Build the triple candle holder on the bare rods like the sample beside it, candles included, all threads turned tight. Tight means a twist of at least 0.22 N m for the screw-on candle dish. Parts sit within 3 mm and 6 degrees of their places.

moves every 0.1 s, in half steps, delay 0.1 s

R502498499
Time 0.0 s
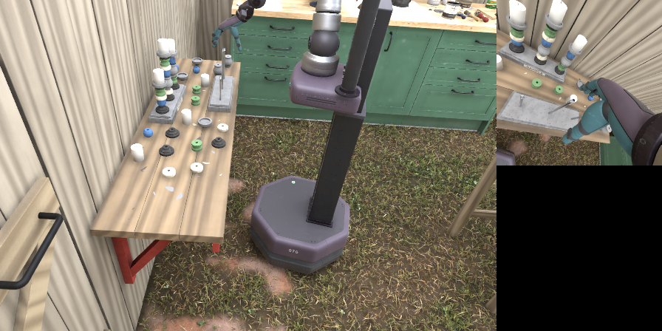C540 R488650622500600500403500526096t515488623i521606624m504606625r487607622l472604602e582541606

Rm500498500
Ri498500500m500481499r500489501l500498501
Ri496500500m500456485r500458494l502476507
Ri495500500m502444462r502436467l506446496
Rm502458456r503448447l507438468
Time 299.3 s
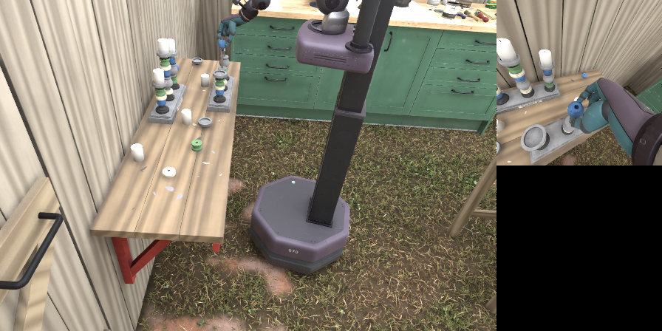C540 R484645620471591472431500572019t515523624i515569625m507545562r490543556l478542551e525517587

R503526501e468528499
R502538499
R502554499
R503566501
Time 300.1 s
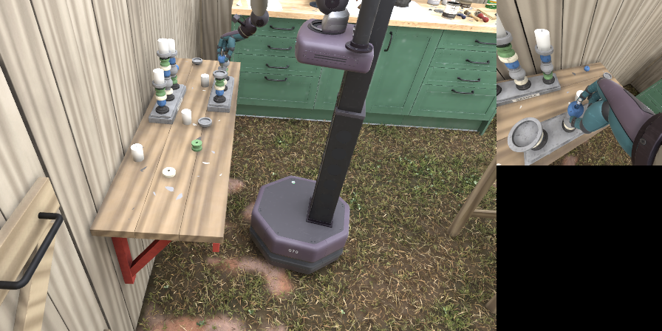C540 R484665620471591472431501572019t515523624i515569625m507545562r490543556l478542551e509536590

R502526499t500504499i500496499
Rt500499500i500501500e490518495
Rt500496500i501503500
R503500501t500495500i501505500
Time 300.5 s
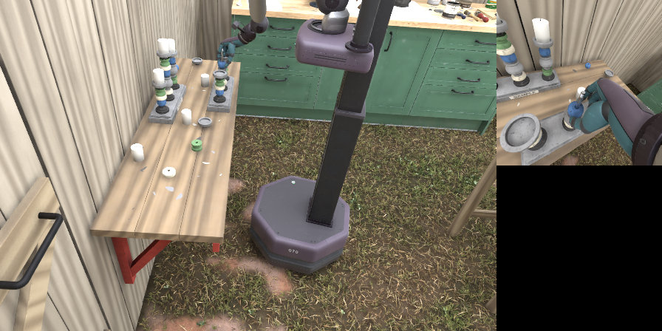C540 R484668620471591472431501572022t515521624i515571625m507545562r490543556l478542551e507540590

Rt500490500i500510500m500499505r500498504l500499504
Rt500493500i499508500m500498507r500499503l500499503
Rm500499508r500498507l501498506
R503498501i500501500m500500506r500500504l500500503
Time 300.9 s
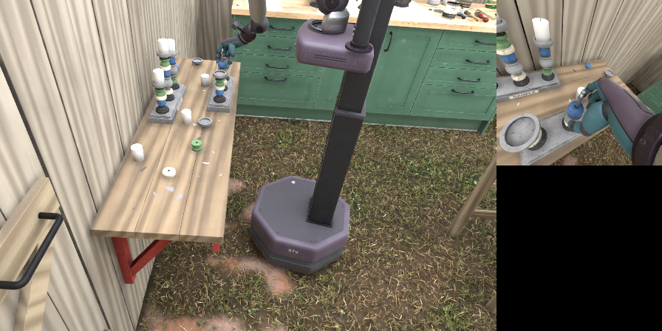C540 R484668620471591472431501572034t515513624i515580625m507543569r490541560l478540554e507540590

R507490506m500500505r500500504l500500503
R514480514r500500502l500500502
R519468527500502500500r500500502
R521460537
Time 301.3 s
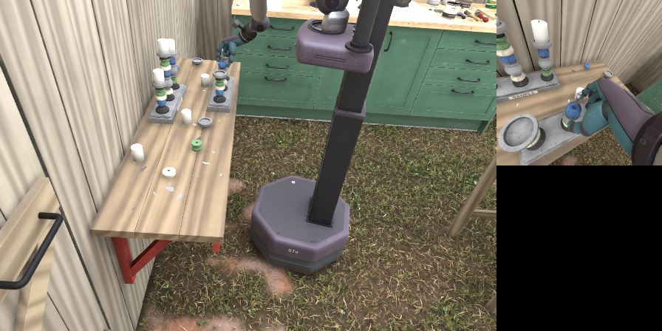C540 R485666622471591472431501573034t515513624i515580625m507543574r490541564l478540558e509538592

R511458547500504500500r500500502l501500501
R502462551500506500500r500499501
R492472546500508500500r500499501
R486480535l500499501
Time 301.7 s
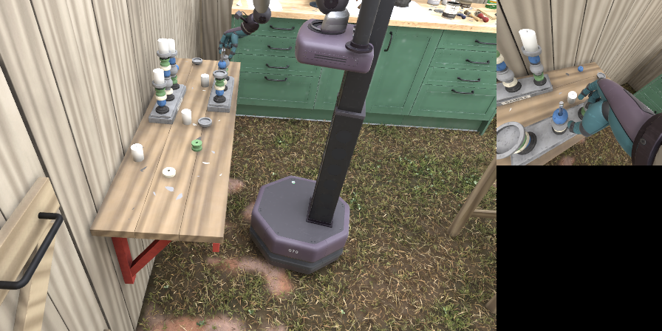C540 R486659630470591473434501575034t515513624i515580625m507543574r490540566l479540559e514531596

R489490521501504502500
hold
R501498502
hold
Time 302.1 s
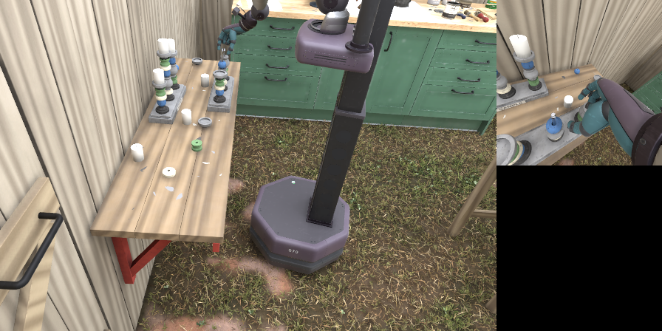C540 R484658633469591473435500576034t515513624i515580625m507543574r490540566l479539560e515531596

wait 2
R506500498 B502500500
R511500496 B505499500
R519500493 B508499500
R525500493 B511498500
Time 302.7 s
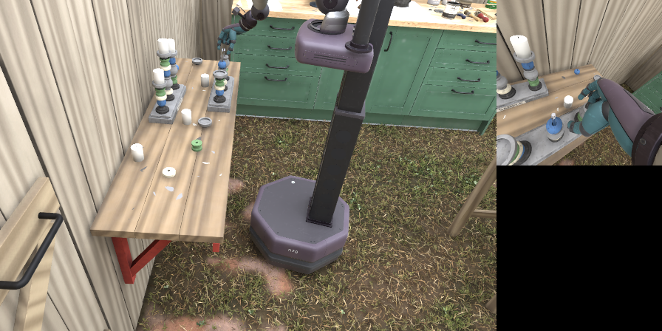C540 R484658633469591474435500576034t515513624i515580625m507543574r490540566l479539560e513531597

R531500490e499500496 B513498500
R530500489e498502494 B514498500
R528500489e499502496 B512499500
R524498489e499500498 B509499500
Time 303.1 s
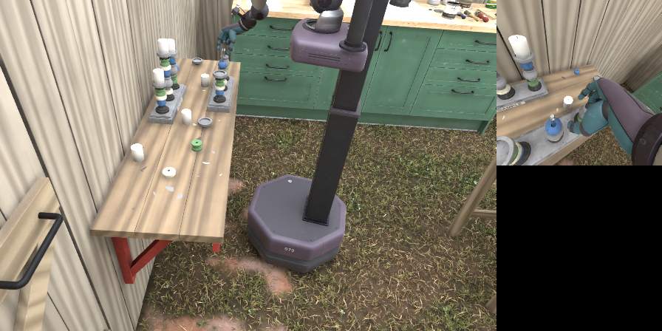C540 R484658633469591474435500576034t515513624i515580625m507543574r490540566l479539560e508531599

R521498492 B506499500
hold
hold
hold
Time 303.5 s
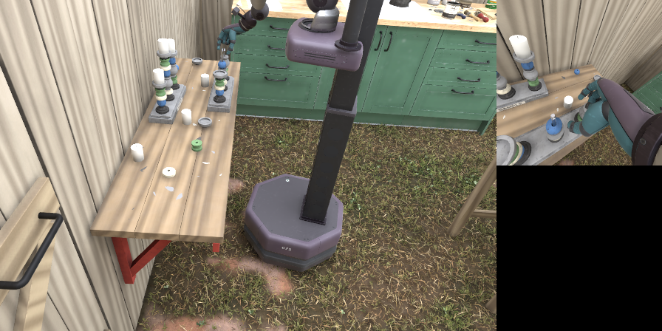C540 R484658633469591474435500576034t515513624i515580625m507543574r490540566l479539560e506531599

hold
hold
hold
R502498499
Re509498496
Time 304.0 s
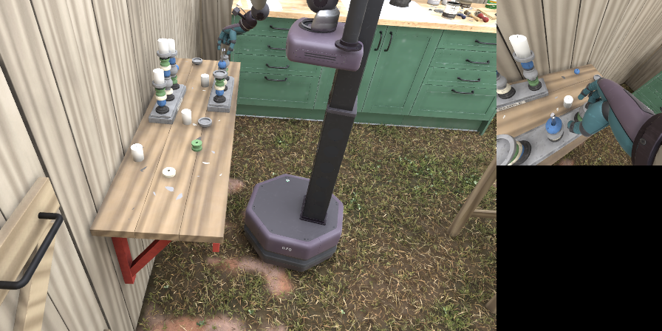C540 R484658633469591473435500576034t515513624i515580625m507543574r490540566l479539560e506531599

Re513500495
R503500501
hold
hold
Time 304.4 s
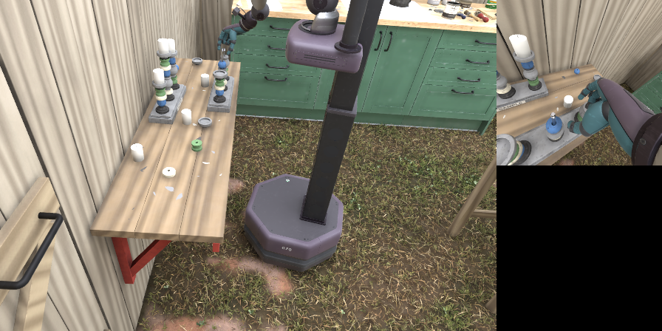C540 R484658633469591473435500576034t515513624i515580625m507543574r490540566l479539560e508531599

R501498502i500501500
R493496509500502500500
R479494519498506501500
R457502538499510503500
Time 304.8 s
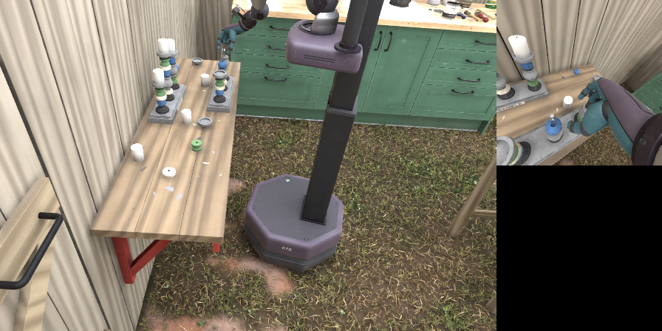C540 R483658634469591474436500577035t515513624i515581625m507543574r490540566l479539560e508530599

R436514557497516503500
R419532569498520505500
R409544575496524506500e465560520
R407556576496526506500
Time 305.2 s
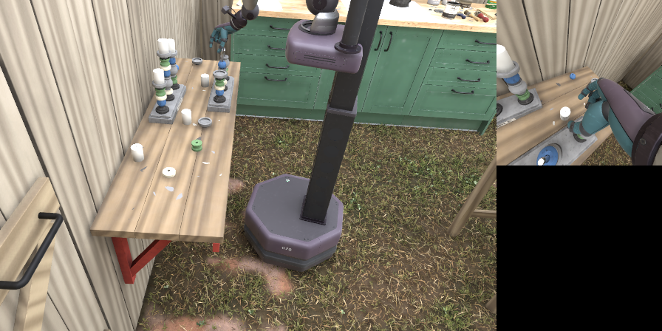C540 R470662645464590475444500583035t515513624i515581625m507543574r490540566l479539560e505536603

R404562575496528506500
R406564574498528507500
R406566574498528507500
R406568574498528507500
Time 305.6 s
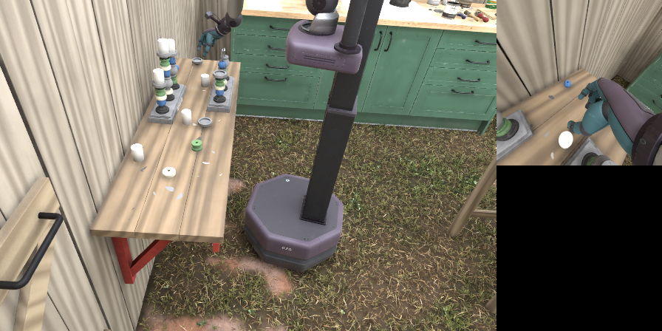C540 R453673658457588480458501591035t515513624i515581625m507543574r490540566l479539560e499550607

R406568574498528507500
R406568572500528506500
R407564572500528506500e471616503
R410558568500526506500e477618500
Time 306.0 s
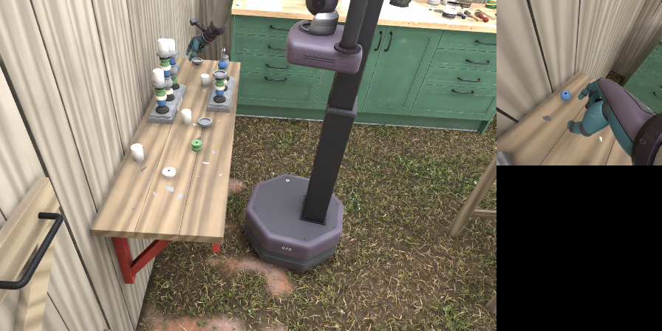C540 R438684670452586485472501596035t515513624i515581625m507543574r490540566l479539560e495563610

R419550563500524504500e485610501
R441544546501518504500e491596499
R464538529
R485526512501506502500
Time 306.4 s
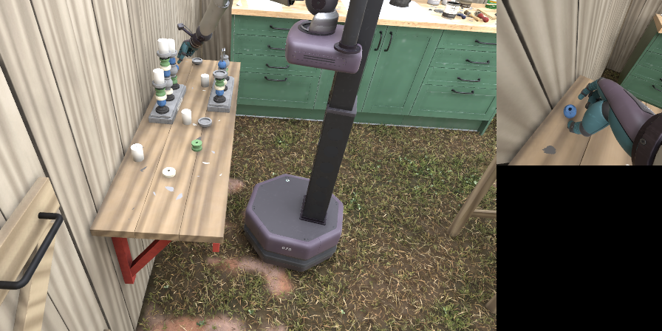C540 R425693680448585491484501599035t515513624i515581625m507543574r490540566l479539560e492581611

hold
hold
hold
hold
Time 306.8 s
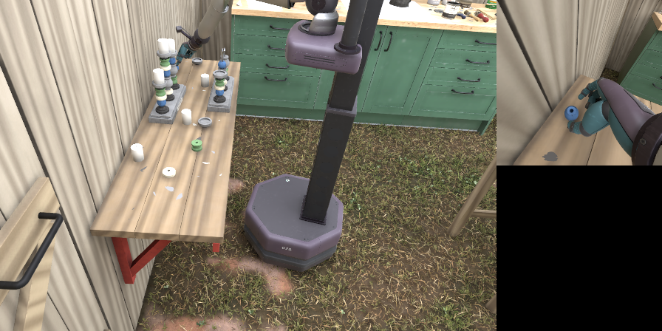C540 R423695681448585492486500599035t515513624i515581625m507543574r490540566l479539560e492587611

R497508499
R494518500
R489532500
R487538499t500505500i500495500
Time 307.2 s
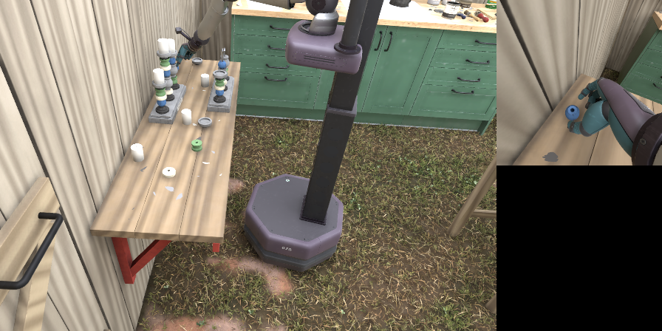C540 R422698681448585492486500599035t515513624i515581625m507543574r490540566l479539560e492590611

R489536498
R492528497t500505500i500495500
R497516499t500504500i500495500
Rt500504500i500495500
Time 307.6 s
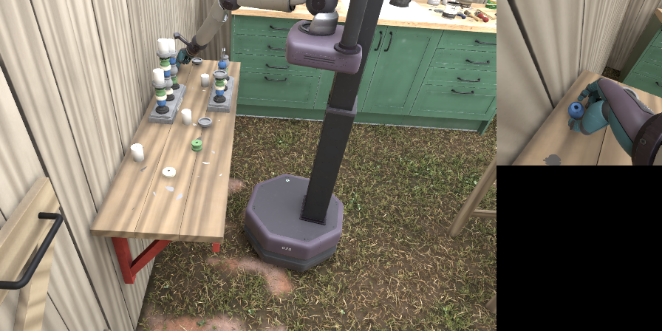C540 R420703681448585492486500599027t515518624i515576625m507543574r490540566l479539560e492596610

Rt500504500i500495500
Rt500504500i500495500
Rt500504500i500495500
R502496499t500500499i500499500
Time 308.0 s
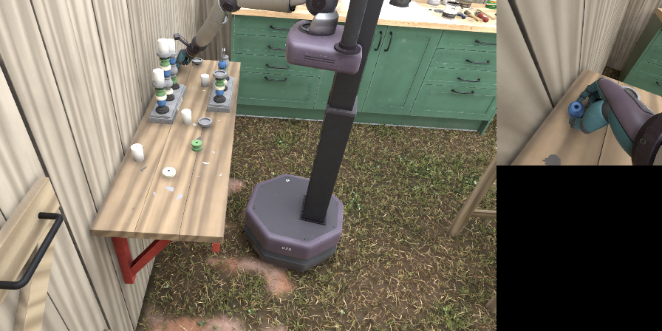C540 R420704681448585492486500599021t515521625i515571626m507543574r490540566l479539560e493598610

R507484497t500505499i500495499l500500499
R515468494t500511498i501490498m500500497r500500497l501500497
R537452486t501515497i502486496e488434481
R559442475m500500497r500500497l501501497
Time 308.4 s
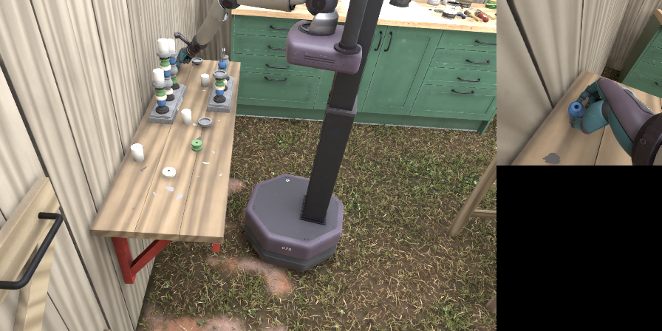C540 R423700680447585492486500599019t515523624i515569625m507543572r490540564l479539557e492592609

R583434464t501515497i502485496m500500497r500500497l501501497
R594430460m500500497r500500497
R598424458m500500497r500500497l500500498
R598420458m500500497r500500497l500500498
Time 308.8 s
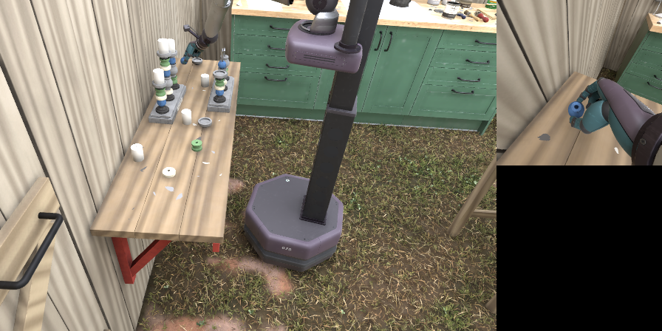C540 R437688674447585493486500599018t515523624i515569625m507544568r490540560l479540554e490574604

R598418458
R598418458t502515497m500500497r500501497l500501498e521404477
R599422458
R599422458
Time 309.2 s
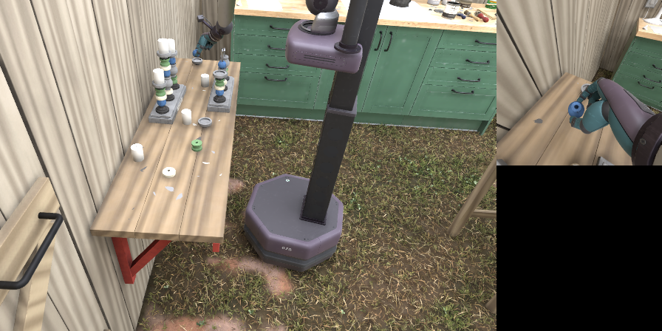C540 R454674667447585493486500599018t515523624i515569625m507544565r491541557l479541552e493556599

R600422460m500501498r499501499l500501499
R600422460
R599422462e545416483
R598424460m500501499r500502499
